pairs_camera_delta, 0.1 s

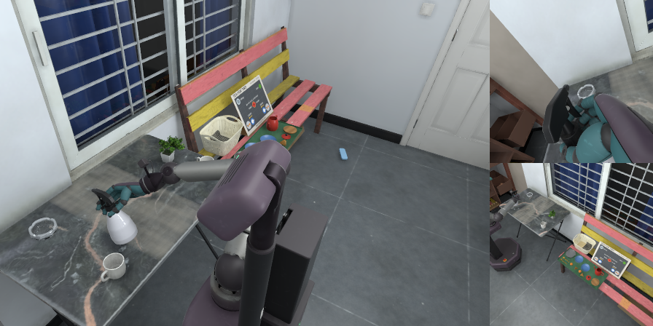R -447 154 1087, -49 78 -39, -83 -29 48, 27, tips 13 25 124, 21 76 125, 4 59 125, -13 65 121, -28 66 110. Base. Camera 1771, 7 -78 -62

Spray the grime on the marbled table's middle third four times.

position x=+70 y=-7 z=+29 rotation rx=-3.0 ry=+2.2 rz=-5.6 grip=-15 thumb thumb_x=+4 thumb_y=+9 thumb_z=-2 index index_x=+0 index_y=-6 index_z=+0 middle middle_x=+0 middle_y=-1 middle_z=+0 ring ring_x=+0 ring_y=-1 ring_z=+0 little little_x=+0 little_y=+0 little_z=+0 | base forward=+0 left=+0 turn_left=+0.0
